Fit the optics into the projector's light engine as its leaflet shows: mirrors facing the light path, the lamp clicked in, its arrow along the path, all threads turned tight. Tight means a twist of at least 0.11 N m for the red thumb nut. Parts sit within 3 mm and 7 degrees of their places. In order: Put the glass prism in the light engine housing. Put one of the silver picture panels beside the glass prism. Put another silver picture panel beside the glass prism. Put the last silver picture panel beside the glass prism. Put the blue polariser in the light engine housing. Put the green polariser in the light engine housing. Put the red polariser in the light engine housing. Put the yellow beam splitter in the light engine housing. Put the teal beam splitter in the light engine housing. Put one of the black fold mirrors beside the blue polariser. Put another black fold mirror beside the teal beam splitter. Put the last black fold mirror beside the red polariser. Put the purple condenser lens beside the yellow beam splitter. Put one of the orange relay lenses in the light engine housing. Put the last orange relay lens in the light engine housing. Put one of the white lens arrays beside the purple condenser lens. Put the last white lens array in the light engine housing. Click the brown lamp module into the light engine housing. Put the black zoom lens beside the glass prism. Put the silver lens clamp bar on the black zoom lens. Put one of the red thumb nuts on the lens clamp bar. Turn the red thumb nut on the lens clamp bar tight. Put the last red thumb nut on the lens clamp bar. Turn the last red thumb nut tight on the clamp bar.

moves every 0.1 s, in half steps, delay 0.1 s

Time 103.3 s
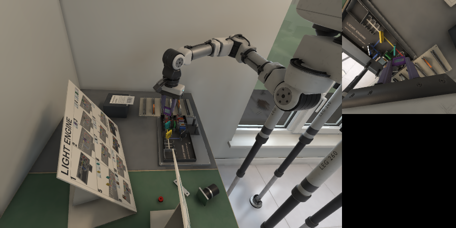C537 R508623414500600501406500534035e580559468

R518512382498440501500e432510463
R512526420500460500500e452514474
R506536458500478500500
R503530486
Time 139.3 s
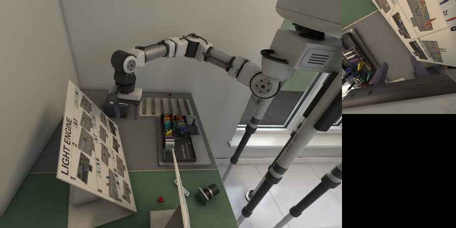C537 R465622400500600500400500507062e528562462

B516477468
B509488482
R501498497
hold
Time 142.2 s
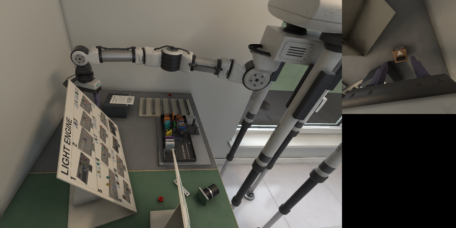C537 R417633426500600500403500522062e506573442

R493552500
R494556499
R498550501
R497536499
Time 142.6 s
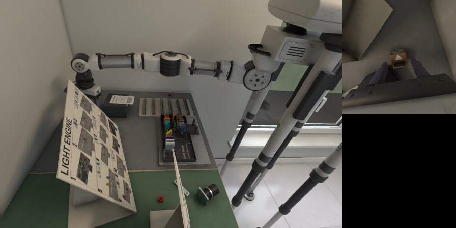C537 R416642426500600500403500523062e506578437

R498520501
hold
R500502500
hold
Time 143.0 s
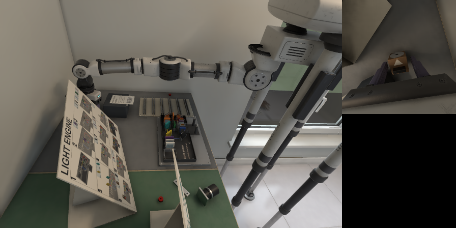C537 R416647426500600500403500523062e506580435

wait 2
R500500500500500500460
R500500500500500500460
R500500500500500500460
hold
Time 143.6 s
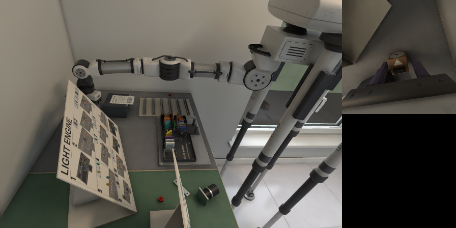C537 R416647426500600500403500523062e506581435

R500500500500500500460
R500500500500500500460
R500500500500500500490
R500500500500500500490
R500488500500500500490
R500470500
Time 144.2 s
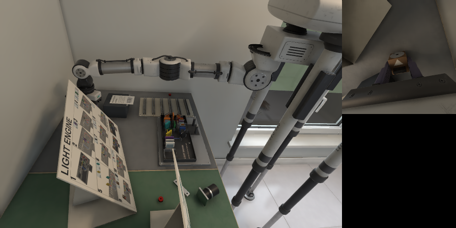C537 R416647426500600500403500523043e506581435

R501440502
R501410502
R511406498e507446536
R530428494e513452573
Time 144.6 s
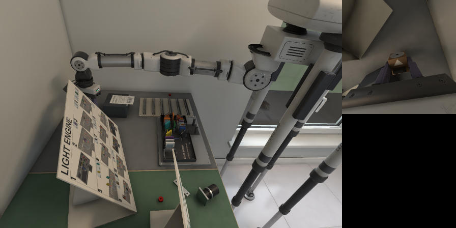C537 R416636426500600500403500523043e506575438

R547452498e523464595
R555462497e524472590
R574476492e535478597
R595490487e545484604
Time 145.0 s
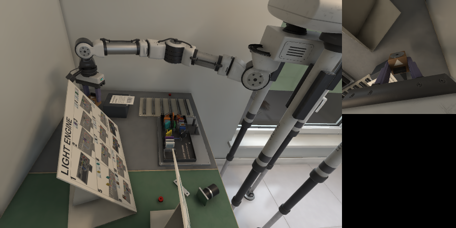C537 R424624425499600500403499523043e510567454

R605500488e548492598
R603502489e542492578
R584502490
R558500493
